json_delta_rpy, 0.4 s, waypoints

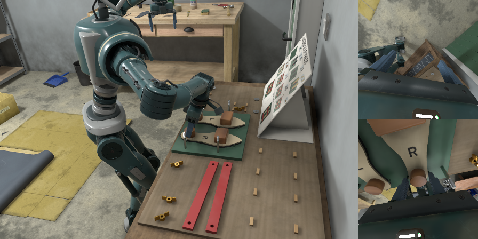R 234 -307 64, -22 17 -96, -60 -80 0, 52. L 347 322 286, 0 1 -100, 99 -12 -1, 110. Base. Camera -94 -1243 730, 25 81 -53, 94 -34 -8

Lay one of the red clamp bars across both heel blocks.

{"right": {"position": {"x": 0.7, "y": -8.8, "z": 34.2}, "rotation": {"roll": 0.0, "pitch": -1.0, "yaw": 4.6}}, "left": {"position": {"x": 0.2, "y": -0.1, "z": -0.1}}, "base": {"forward": -0.2, "left": 0.0, "turn_left": 0.0}}
